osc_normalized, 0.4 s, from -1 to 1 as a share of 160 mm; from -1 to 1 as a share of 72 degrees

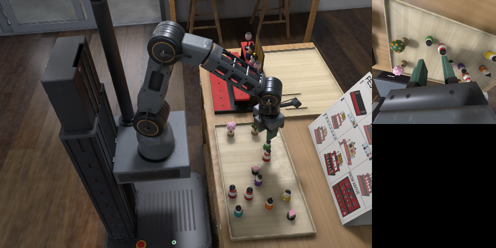R 456 -85 127, 9 6 -99, 44 -90 -1, 34. Base. Camera 175 -831 962, 0 70 -72, 100 -6 -6

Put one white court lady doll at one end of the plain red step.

[0.000, -0.146, -0.150, 0.001, -0.008, 0.023, 0.27, 0.000, 0.000, 0.000]
